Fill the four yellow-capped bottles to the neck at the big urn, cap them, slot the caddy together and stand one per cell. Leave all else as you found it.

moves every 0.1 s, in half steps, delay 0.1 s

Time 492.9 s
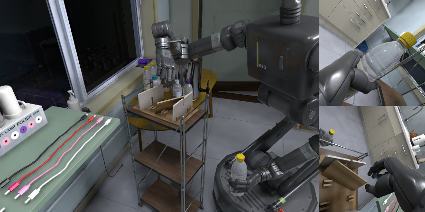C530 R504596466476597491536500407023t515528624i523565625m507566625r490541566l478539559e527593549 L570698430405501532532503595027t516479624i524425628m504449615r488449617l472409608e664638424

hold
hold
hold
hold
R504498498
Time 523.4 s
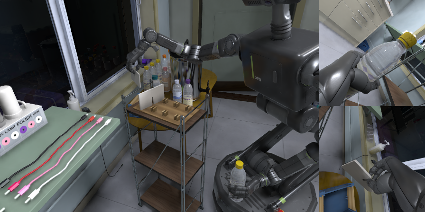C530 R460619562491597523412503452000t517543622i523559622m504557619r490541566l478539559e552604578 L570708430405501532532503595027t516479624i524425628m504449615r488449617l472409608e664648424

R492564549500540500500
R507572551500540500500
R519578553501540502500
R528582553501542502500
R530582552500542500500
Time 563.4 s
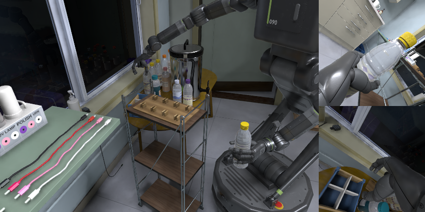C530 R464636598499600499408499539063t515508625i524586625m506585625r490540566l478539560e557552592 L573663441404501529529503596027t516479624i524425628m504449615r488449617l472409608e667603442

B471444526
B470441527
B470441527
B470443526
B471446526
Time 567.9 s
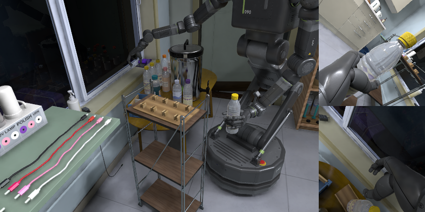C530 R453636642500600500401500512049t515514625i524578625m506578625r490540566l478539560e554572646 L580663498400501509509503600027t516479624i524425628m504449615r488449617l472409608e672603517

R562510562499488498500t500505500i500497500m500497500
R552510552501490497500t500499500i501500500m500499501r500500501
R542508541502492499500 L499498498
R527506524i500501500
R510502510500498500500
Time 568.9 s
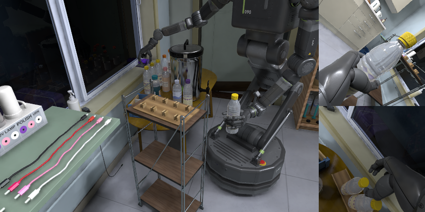C530 R469639658500600500400500501044t515518624i524576625m506576626r490540567l479539560e567567657 L579663498400501509509503600027t516479624i524425628m504449615r488449617l472409608e672603517

R504520491
R505530493
R502528495
R501526497
R501522497
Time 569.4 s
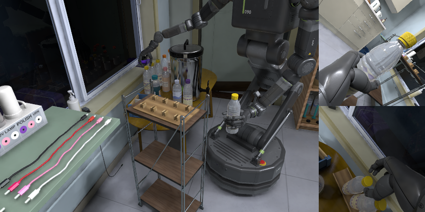C530 R470644657500600500400500501044t515518624i524576625m506576626r490540567l479539560e567570655 L580663498400501509509503600027t516479624i524425628m504449615r488449617l472409608e672603517

hold
R499504498
R499498498
hold
hold
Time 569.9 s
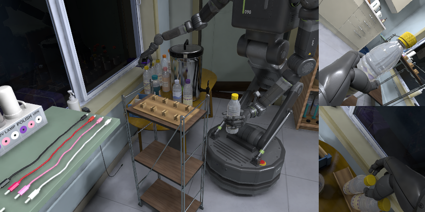C530 R470648657500600500400500501044t515518624i524576625m506576626r490540567l479539560e566571654 L580663498400501509509503600027t516479624i524425628m504449615r488449617l472409608e672603517

Rt500505500i500495500m500494500
Rt500511500i500489500m500488500
Rt500511500i500488500m500487500
Rt500511500i500488500m500488499
Rt500503499i499499499m500496498r500500499
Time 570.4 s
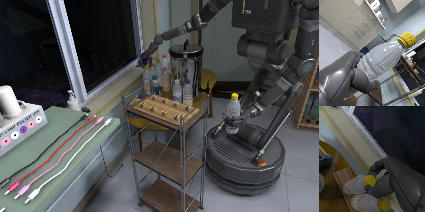C530 R470648657500600500400500501027t515526624i524567625m506567626r490540567l479539560e566571654 L580663498400501509509503600027t516479624i524425628m504449615r488449617l472409608e672603517

Rt501517495i499495498m500492496r500500497l500500498
Rt503529489i498490496m499487493l500500497
Rt502523492i499491497m499488495r500500497
R501490497t501523492i498489497m499485494r500500497l501500497
R501476497t501522493r500500497
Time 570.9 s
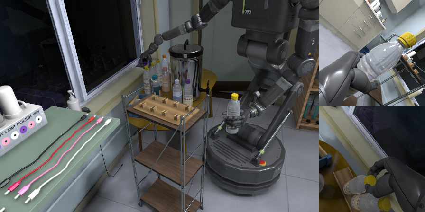C530 R470648657500600500400500501023t516528624i524565625m506567626r490540563l479539557e566571654 L579663498400501509509503600027t516479624i524425628m504449615r488449617l472409608e672603517

R496460493500498500500t501524492i498488497m500484494r500500497l501501498
R491442487500496500500t501527490i498487496m500483493r500500497l500500498
R489430474500492500500t502531488i498486495m500482492l500500498
R485422463500488500500t502532487i498485495m499481492r500501497l500500498
R480420445500484500500l500501498
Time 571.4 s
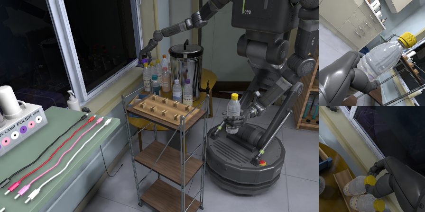C530 R469639655500600500400500499022t516528624i523564625m506566626r490540559l479540554e567568657 L579663498400501509509503600027t516479624i524425628m504449615r488449617l472409608e672603517

R474424430500478500500
R472432417500476500500
R471440407500472500500r499501499l500501499
R474450396500472500500
R475462389500470500500
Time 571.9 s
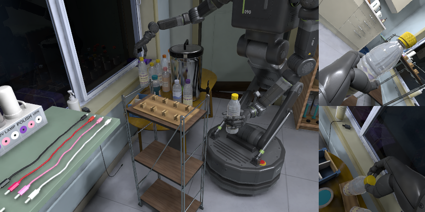C530 R463623639500600500402500481022t516528624i524564625m505566626r490541557l478541552e562561658 L579663498400501509509503600027t516479624i524425628m504449615r488449617l472409608e672603517

R479474384499470498500t501532487m501481491r500502499
R481484383499470498500
R486492383500470500500
R489498381500470500500
R491502385498472501500
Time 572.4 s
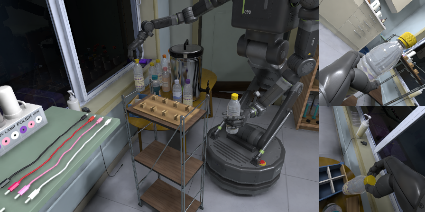C530 R457619612501600501410501457022t516528624i524564625m507566626r490543556l478541551e550560652 L579663498400501509509503600027t516479624i524425628m504449615r488449617l472409608e672603517

R490502392498474501500
R492502404498476501500
R495500419500480500500
R497500443500486500500
hold
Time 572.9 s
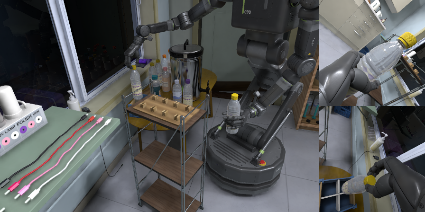C530 R455620589501600500420501440022t516528624i524564625m507566626r490543556l478541551e541567639 L579663498400501509509503600027t516479624i524425628m504449615r488449617l472409608e672603517

R500496491
hold
hold
hold
hold
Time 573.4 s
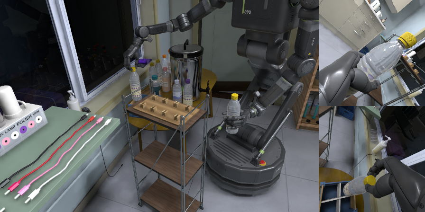C530 R455621584501600500423501437022t515528624i524563625m507566626r490543556l478541551e540568637 L579663498400501509509503600027t516479624i524425628m504449615r488449617l472409608e672603517

hold
hold
hold
R501500497501500502500
R503508496502500504500
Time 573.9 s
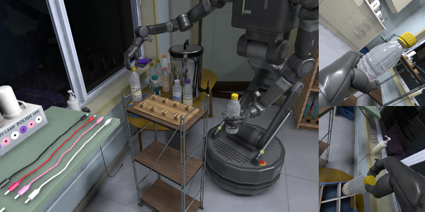C530 R455621584501600500423501437022t516528624i524563625m507566626r490543556l478541551e540568637 L579663498400501509509503600027t516479624i524425628m504449615r488449617l472409608e672603517

R506516494503500505500
R504518495505500504500
R503516496
R501514497501500502500
R501512497
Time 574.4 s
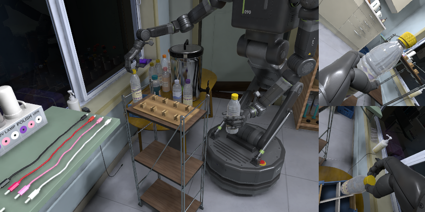C530 R455625583498600502422500437022t515528624i524563625m507566626r490543556l478541551e541570636 L579663498400501509509503600027t516479624i524425628m504449615r488449617l472409608e672603517

R501510497501500502500
hold
hold
hold
hold
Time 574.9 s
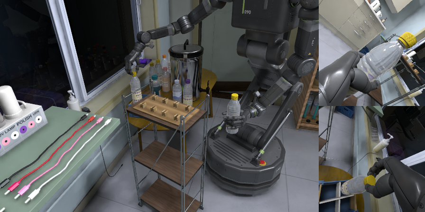C530 R455628583497600503423500437022t515528624i524563625m507566626r490543556l478541551e542571635 L579663498400501509509503600027t516479624i524425628m504449615r488449617l472409608e672603517

hold
hold
hold
hold
R500496500
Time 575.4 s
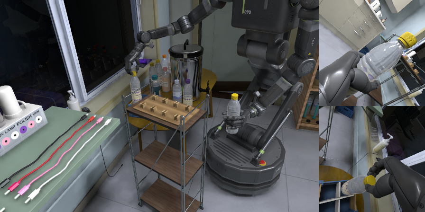C530 R455628583497600503423500437022t515528624i524563625m507566626r490543556l478541551e542571635 L579663498400501509509503600027t516479624i524425628m504449615r488449617l472409608e672603517

R500508500
R501524497
R503538496
R501546497
R499548498
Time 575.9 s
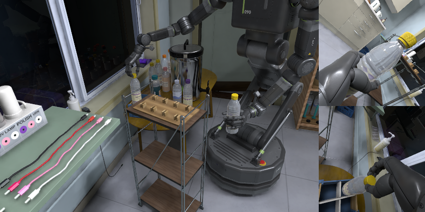C530 R455633583497600503423500437022t515528624i524563625m507566626r490543556l478541551e542573634 L579663498400501509509503600027t516479624i524425628m504449615r488449617l472409608e672603517

R501548497
R501538497
R502530499
R502520499
R502516499i498487495
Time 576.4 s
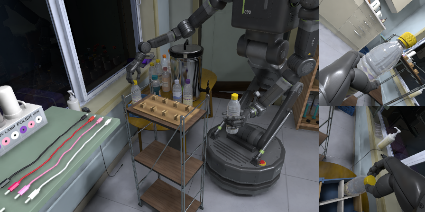C530 R455644583497600503423500437022t515528624i524563625m507566626r490543556l478541551e542577629 L579663498400501509509503600027t516479624i524425628m504449615r488449617l472409608e672603517

R501510497
R499508498
hold
hold
hold
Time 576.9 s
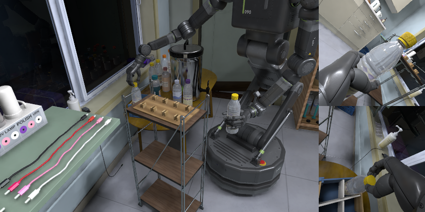C530 R455648583497600502422499437022t515528624i524563625m507566626r490543556l478541551e542578627 L580663498400501509509503600027t516479624i524425628m504449615r488449617l472409608e672603517

hold
R499496498
hold
hold
hold
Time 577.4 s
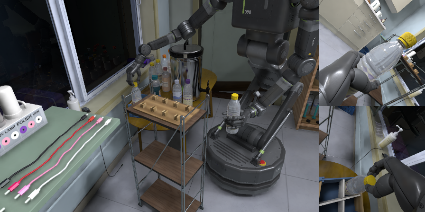C530 R455648583497600503423500437022t515528624i524563625m507566626r490543556l478541551e542578627 L579663498400501509509503600027t516479624i524425628m504449615r488449617l472409608e672603518

hold
R501494497
hold
hold
hold
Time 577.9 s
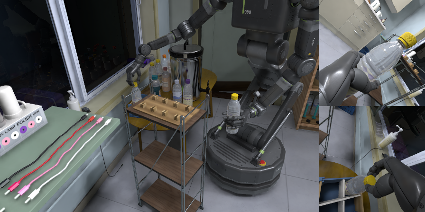C530 R455647583497600503423500437022t515528624i524563625m507566626r490543556l478541551e542578627 L579663498400501509509503600027t516479624i524425628m504449615r488449617l472409608e672603518

hold
hold
hold
hold
R502498499t502529489i498489497m499482492
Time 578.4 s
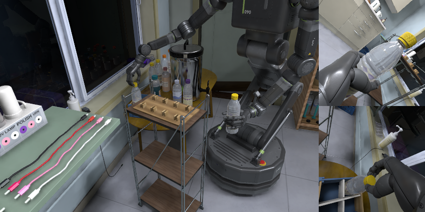C530 R455647583497600503423500437022t515528624i524563625m507566626r490543556l478541551e542578627 L579663498400501509509503600027t516479624i524425628m504449615r488449617l472409608e672603517

R502502499t501514497i499495499m499491497
R503506501t500499500i500500499m500500501
Ri500501500m500501500
Rt500499500i500502500m500502500
Rt500499499i500502500m500502499
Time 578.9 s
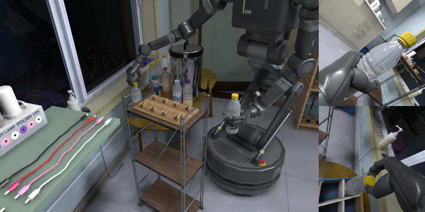C530 R455648583497600502422499437026t516525624i524565625m507567627r490543556l478541551e542578627 L580663498400501509509503600027t516479624i524425628m504449615r488449617l472409608e672603517

R502504499t500497500i500504500m500504500
Rt499492500i500510500m500509499r500498504l500500503
Rt499491500r500499504l500499503
Rt499495500m500504499r500498507l501498506
Rt500499500i499502500r500499504l500499503
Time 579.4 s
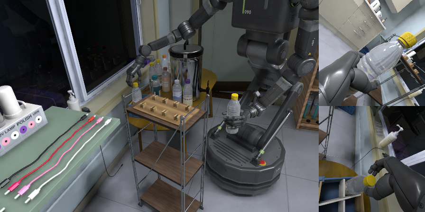C530 R455649583497600503422500437039t515520624i524573625m506574626r490542558l478541552e542578627 L579663498400501509509503600027t516479624i524425628m504449615r488449617l472409608e672603518

Rt500501500r500500503l500500503
Rr500500502l500500502
R499494498r500500502
R499490498r500500502
R501482502r500500502l501500501
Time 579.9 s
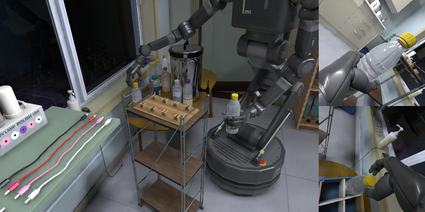C530 R455649583497600503423500437044t515517624i523576625m506576625r490541564l478540558e542578627 L579663498400501509509503600027t516479624i524425628m504449615r488449617l472409608e672603518

R503474510500502500500
R507466526499508498500r500499501
R512462544499516498500l500499501
R518466568500524500500
R522472588500530500500
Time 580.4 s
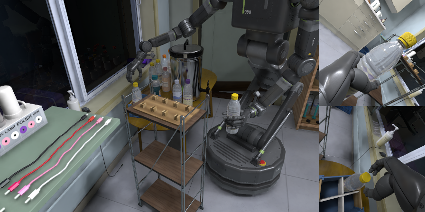C530 R456642588498600502419500441044t515517624i523576625m506576625r490540566l479539559e544576633 L579663498400501509509503600027t516479624i524425628m504449615r488449617l472409608e672603518

R526478604499534498500
R528484612499536498500
R530490616500538500500
R531494617500540500500
R531496617499540498500
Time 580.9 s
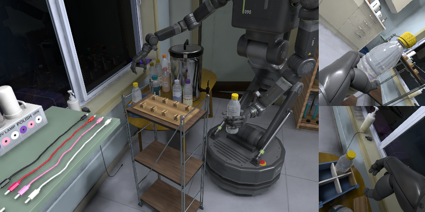C530 R463638613499600502406500466044t515517624i523576625m506576625r490540566l478539560e555569649 L580663498400501509509503600027t516479624i524425628m504449615r488449617l472409608e672603517

R529496618499538498500
R530500620500540500500
R531502617500540500500
R531504617499540498500
R531506617499538498500
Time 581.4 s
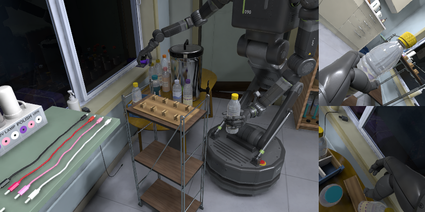C530 R471638642499600501400499499044t515517624i523576625m506576625r490540566l478539560e568566658 L580663498400501509509503600027t516479624i524425628m504449615r488449617l472409608e672603517

R529510614502538499500
R528510603502534499500
R523508590502530499500
R520506576500526500500
R512504548500516500500
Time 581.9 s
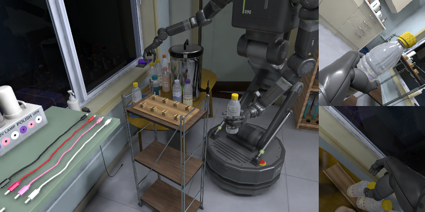C530 R478640669500600500404500528044t515517624i523576625m506576625r490540566l478539560e575567660 L580663498400501509509503600027t516479624i524425628m504449615r488449617l472409608e672603517

hold
hold
hold
hold
hold
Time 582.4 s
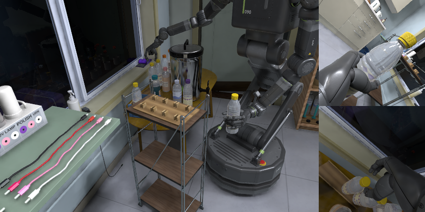C530 R479641675500600500406500535044t515517624i523576625m506576625r490540566l478539560e576567660 L579663498400501509509503600027t516479624i524425628m504449615r488449617l472409608e672603517

hold
hold
hold
R498508496500502500500
R498518496
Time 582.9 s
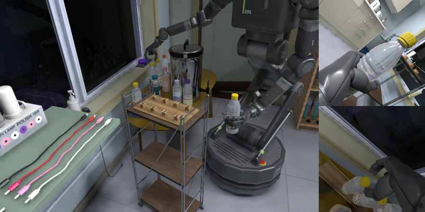C530 R479641675500600500406500535044t515517624i523576625m506576625r490540566l478539560e576567660 L579663498400501509509503600027t516479624i524425628m504449615r488449617l472409608e672603517

R500524496501502502500
R501524497
R501524497
R500520500
R499510498
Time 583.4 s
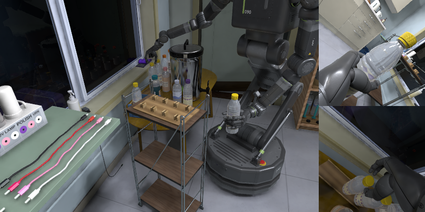C530 R479646675500600500407500536044t515517624i523576625m506576625r490540566l478539560e575570658 L579663498400501509509503600027t516479624i524425628m504449615r488449617l472409608e672603517

hold
R501498497
hold
hold
hold
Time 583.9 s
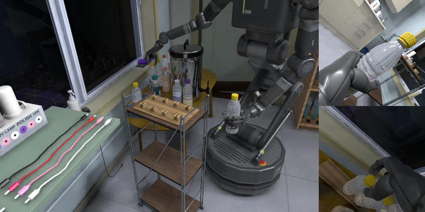C530 R479648675500600500407500536044t515517624i523576625m506576625r490540566l478539560e574571657 L580663498400501509509503600027t516479624i524425628m504449615r488449617l472409608e672603517

Rt500503500i500498500m500497500
Rt500508500i500492500m500492500
Rt500512500i500489500m500488500
Rt500511500i500489500m500488500
Rt500510500i500489500
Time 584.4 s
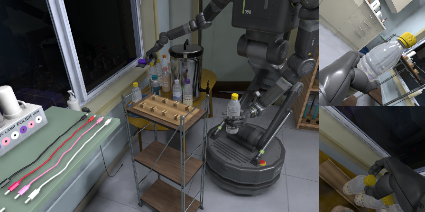C530 R479648675500600500407500536030t515524624i523569625m506569625r490540566l478539560e574571657 L580663498400501509509503600027t516479624i524425628m504449615r488449617l472409608e672603517

Rt501505498i500499499m500497498r500500499l500500499
Rt502519493i499495497m499492495r500500497l501501498
Rt503531487i498489495m499486493l501500497
R499496498t503531487i498486495m499484493r500500497l501501497
R499484498t503531488i498485495m499483493r500500497
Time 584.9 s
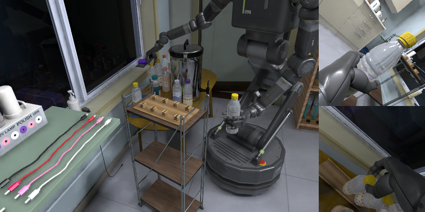C530 R479648675500600500407500536023t515528624i524566625m506566625r490540564l479539558e574571657 L579663498400501509509503600027t516479624i524425628m504449615r488449617l472409608e672603517

R498470496t503530488r500500497l501500498
R494452489500498500500r500500497l500500498
R490440481500496500500r500500497l500500498
R483428468500492500500
R477424456500486500500r500501498l500501498
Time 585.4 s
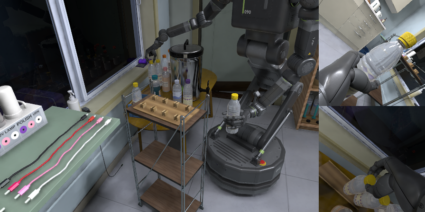C530 R478642673500600500406500535022t516528624i524565625m505566625r490540560l479540554e576568659 L579663498400501509509503600027t516479624i524425628m504449615r488449617l472409608e672603517

R469424437500482500500
R466432423500478500500
R461440410500474500500t502530488r500501498l500501499
R463450404500472500500
R465458396500472500500
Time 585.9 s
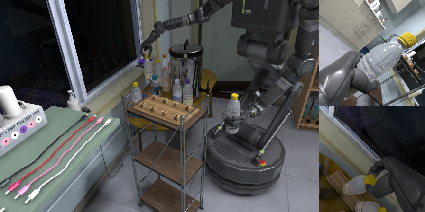C530 R471626659500600500402500520022t516529624i524565625m505566625r490541557l478541552e572562662 L580663498400501509509503600027t516479624i524425628m504449615r488449617l472409608e672603517

R467466391500472500500i497485495r499502499l500501499e452480491
R472476388500472500500e449480489
R476482386500472500500
R481488383500470500500
R487492385500468500500
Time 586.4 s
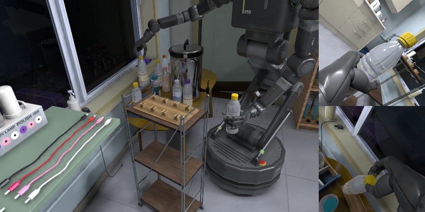C530 R463620633500600501400500496022t516528624i523566625m505566625r490543556l478542551e560558659 L579663498400501509509503600027t516479624i524425628m504449615r488449617l472409608e672603517

R492496391498470501500
R494500399497472499500
R497500413500476500500
R497500431500480500500
R500498457
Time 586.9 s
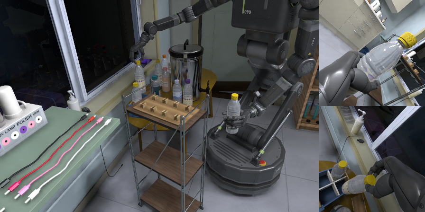C530 R460620608500600501404501472022t516528624i523566625m505566625r490543556l478542551e551559653 L579663498400501509509503600027t516479624i524425628m504449615r488449617l472409608e672603517

R500496482t501530488
R500494496
hold
hold
R503502496
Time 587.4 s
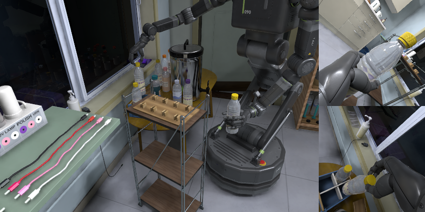C530 R460621603500600500405500468022t515529624i523565625m505566625r490543556l478542551e549561651 L579663498400501509509503600027t516479624i524425628m504449615r488449617l472409608e672603517

R503510496503500501500
R504516495505500502500
R502516495505500502500
R502516495
R501516497503500501500
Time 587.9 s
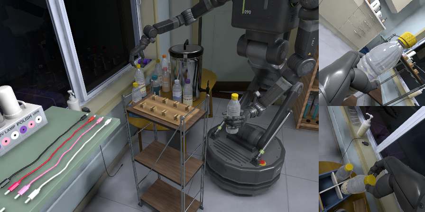C530 R461624602500600502405500468022t515529624i523565625m505566625r490543556l478542551e549563650 L579663498400501509509503600027t516479624i524425628m504449615r488449617l472409608e672603517

R502514499
R499510498
R499502498
hold
hold
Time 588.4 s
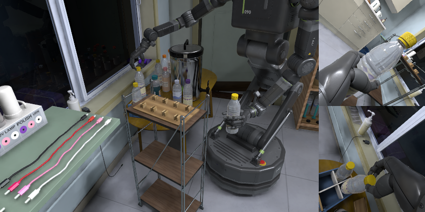C530 R461628602499600504405501468022t515529624i523565625m505566625r490543556l478542551e550565648 L579663498400501509509503600027t516479624i524425628m504449615r488449617l472409608e672603517

Rt501530488m501483492
hold
R501504497
R501520497
R501540497
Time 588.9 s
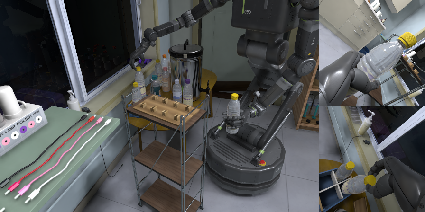C530 R461628602499600504405500468023t514528624i523565625m507566625r490543556l478542551e550565648 L579663498400501509509503600027t516479624i524425628m504449615r488449617l472409608e672603517

R501554497
R501558497502498499500
R501554497
R499542498
R501530497
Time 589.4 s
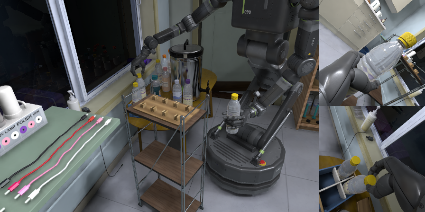C530 R461642602500600504406501467023t513528624i523565625m507567625r490543556l478542551e550571643 L579663498400501509509503600027t516479624i524425628m504449615r488449617l472409608e672603517

R502520499
R502514499
R500508500t504530488
hold
R501500497
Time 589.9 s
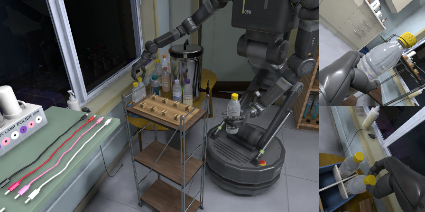C530 R461648602500600504406501467023t513528624i523565625m507566625r490543556l478542551e550574641 L580663498400501509509503600027t516479624i524425628m504449615r488449617l472409608e672603517

hold
hold
R499494498
hold
hold
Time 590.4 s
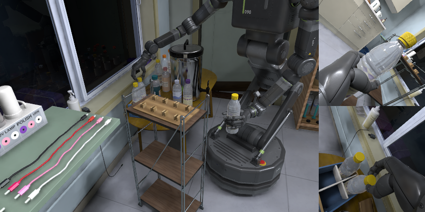C530 R461648602500600504406501467023t513528624i523565625m507566625r490543556l478542551e550574641 L580663498400501509509503600027t516479624i524425628m504449615r488449617l472409608e672603517

hold
R501494497
hold
Rt505530488
hold
